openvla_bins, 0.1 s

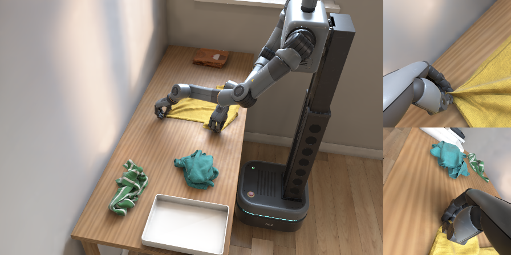R 145 9 1791, 0 75 66, -65 50 -57, 0, tips 18 46 118, 25 59 122, 6 62 122, -14 64 121. L -148 -70 1864, -1 75 66, 93 24 -26, 0, tips 18 -44 121, 25 -58 124, 6 -55 123, -13 -52 121. Base. Camera 1208, 1 -75 -66

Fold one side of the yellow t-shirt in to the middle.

128 128 128 128 128 128 0 128 125 129 128 128 128 128 127 129 128 127 128 128 128 128 128 128 128 0 128 128 128 128 128 128 128 128 128 128 128 128 128 128 128
